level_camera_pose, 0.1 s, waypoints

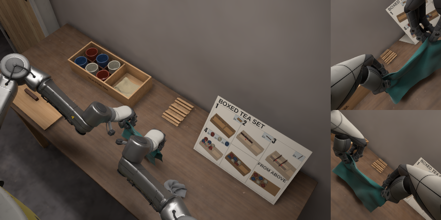R -71 1139 590, 3 100 4, 52 -5 85, 0, tips 18 45 133, 25 61 135, 6 61 135, -11 56 131. L -187 1172 713, 4 100 3, -77 5 -63, 0, tips 18 -46 132, 24 -60 135, 7 -62 134, -11 -57 132. Base. Camera 1300, -2 83 56, 100 2 0
R482785397503600504552495585000t500500500i500500500m500500500r500500500 L453793428504600503423505437000t500500500i500500500m500500500r500500500 B500500500

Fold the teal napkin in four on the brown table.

R487785403502600504551495586000t501511496i499492497m500497499 L457793432504600504423505437000t500492497i499506498m500502499 B499499500
